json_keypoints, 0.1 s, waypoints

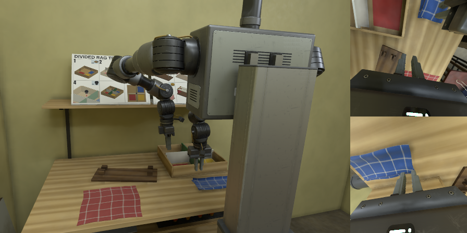R 368 19 100, 12 -6 -99, -3 100 -6, 16. L 438 166 196, 0 -10 -99, -100 -2 0, 16. Base. Camera -667 417 614, 95 -24 -22, -24 -97 4
{"right": {"points": [353.7, 26.1, 218.7, 368.6, 0.9, 100.9, 367.7, 36.9, 98.6]}, "left": {"points": [438.1, 177.6, 315.3, 420.3, 165.1, 195.9, 456.5, 166.0, 195.9]}, "base": [0.0, 0.0, 0.000]}

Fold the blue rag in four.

{"right": {"points": [354.3, 25.1, 210.6, 369.3, -0.1, 92.8, 368.4, 35.9, 90.5]}, "left": {"points": [437.9, 176.2, 315.0, 420.3, 164.4, 195.5, 456.5, 164.8, 195.6]}}
